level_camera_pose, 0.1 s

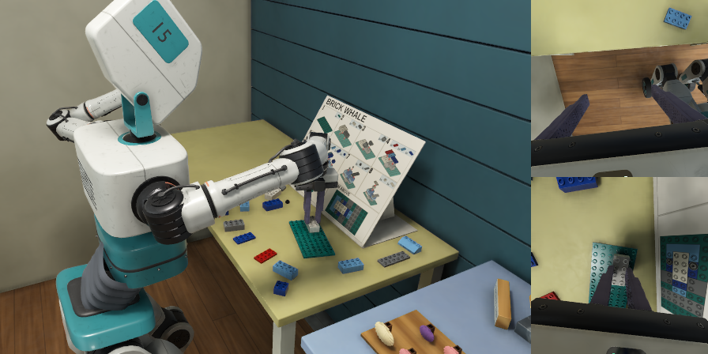R 159 748 1183, 0 100 0, 98 0 18, 24. L -398 658 1442, 0 100 0, 52 0 -85, 128. Base. Camera 1569, 1 45 89, 100 -1 0
R540687546500600500598500518024 L401665611500600500552500415128 B500500500

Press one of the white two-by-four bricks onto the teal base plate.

R539687545500600500599500515000 L401665610
